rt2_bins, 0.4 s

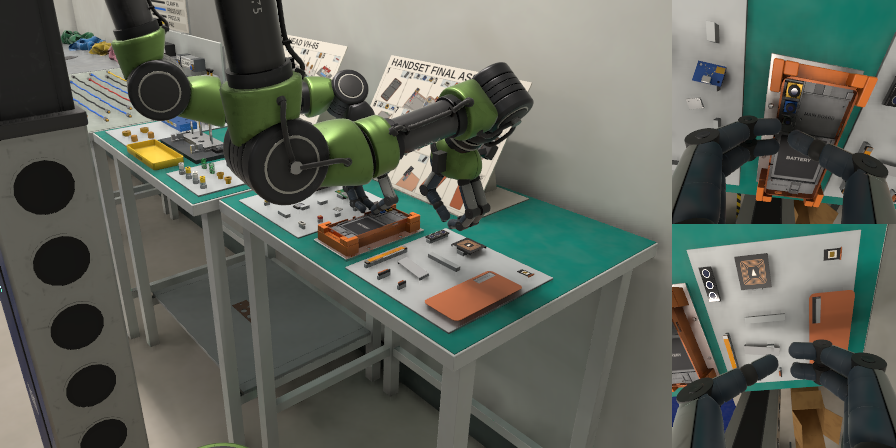R 460 -204 96, 0 0 -100, 0 -100 0, 10, tips 0 -14 129, 12 13 131, -12 13 131. L 476 22 33, 0 0 -100, 8 -100 0, 7, tips 0 12 129, 12 -11 131, -12 -11 131. Base. Camera -229 -817 527, 54 73 -43, 80 -60 -2

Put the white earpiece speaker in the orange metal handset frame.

0 128 128 128 128 128 128 234 128 128 128 128 128 128 128 128 128 92 138 138 128 128 128 242 128 128 128 128 128 128 128 128 128 128 128 128
